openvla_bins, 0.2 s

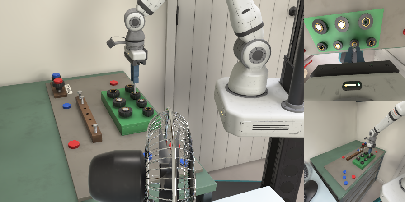R -64 -83 1334, -2 90 44, -35 -42 84, 12. Camera 658, 1 -89 -45

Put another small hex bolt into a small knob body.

129 136 132 128 128 128 0
